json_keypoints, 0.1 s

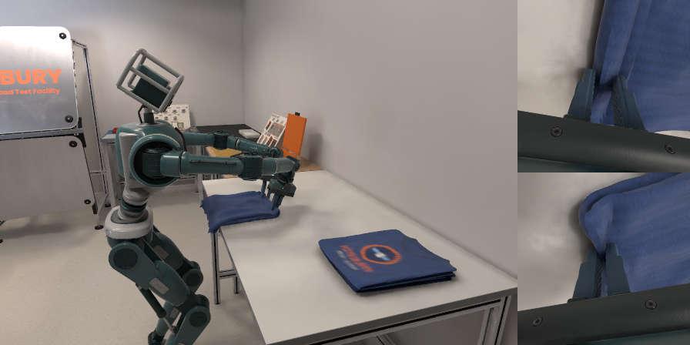R 515 -78 27, -30 12 -94, -95 -2 30, 7. L 520 71 28, -29 -12 -95, -96 2 29, 21. Base. Camera 76 -1347 581, 27 92 -28, 96 -28 -1
{"right": {"points": [551.6, -92.8, 140.3, 528.1, -78.1, 22.8, 502.0, -78.5, 31.2]}, "left": {"points": [555.1, 84.8, 141.9, 500.8, 71.2, 33.9, 539.7, 70.6, 22.1]}, "base": [0.0, 0.0, 0.000]}

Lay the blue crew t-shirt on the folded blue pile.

{"right": {"points": [551.6, -92.6, 139.3, 526.6, -78.2, 22.2, 503.4, -78.6, 29.6]}, "left": {"points": [555.2, 85.1, 139.3, 502.2, 71.3, 30.9, 538.2, 70.7, 19.9]}}
